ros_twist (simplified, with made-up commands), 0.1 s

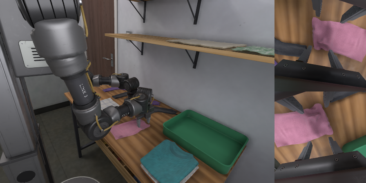R 463 -78 60, 13 12 -98, 99 2 13, 56. L 466 26 62, 14 -8 -99, -99 -2 -14, 56. Base. Camera 57 -663 585, 47 78 -41, 87 -49 5

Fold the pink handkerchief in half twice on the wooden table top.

right_twist: {linear: {x: 0.000, y: 0.000, z: 0.000}, angular: {x: 0.00, y: 0.00, z: 0.00}}
right_gripper: {position: 0.056}
left_twist: {linear: {x: 0.000, y: 0.000, z: 0.000}, angular: {x: 0.00, y: 0.00, z: 0.00}}
left_gripper: {position: 0.056}
cmd_vel: {linear: {x: -0.017, y: 0.000}, angular: {z: 0.00}}
